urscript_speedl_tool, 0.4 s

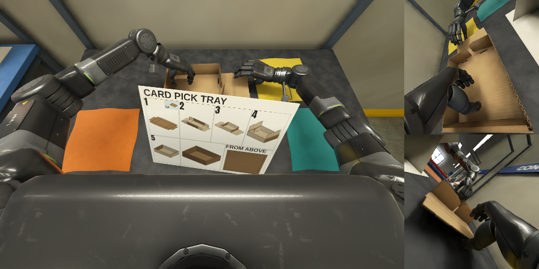R 180 521 491, -63 71 32, -74 -67 4, 60, tips 15 9 124, 21 84 125, 4 84 125, -13 85 122, -28 87 109. L -89 514 469, -1 100 0, -97 -1 -23, 49, tips 15 -15 125, 21 -79 126, 4 -79 125, -12 -80 122, -28 -82 109. Base. Head 0 66. Camera 573, 0 92 39, 100 0 0

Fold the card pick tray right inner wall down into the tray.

speedl(in_tool([0.000, 0.000, 0.000, 0.00, 0.00, 0.00]), a=5) # right
rq_move(96) # right
set_thumb([0.000, 0.000, 0.000]) # right
set_index([0.000, 0.000, 0.000]) # right
set_middle([0.000, 0.000, 0.000]) # right
set_ring([0.000, 0.000, 0.000]) # right
set_little([0.000, 0.000, 0.000]) # right
speedl(in_tool([0.005, -0.002, 0.061, 0.00, 0.00, 0.00]), a=5) # left
rq_move(122) # left
set_thumb([0.000, 0.000, 0.000]) # left
set_index([0.000, 0.000, 0.000]) # left
set_middle([0.000, 0.000, 0.000]) # left
set_ring([0.000, 0.000, 0.000]) # left
set_little([0.000, 0.000, 0.000]) # left
set_base([0.000, 0.000, 0.000])
set_head([0.00, 0.00])
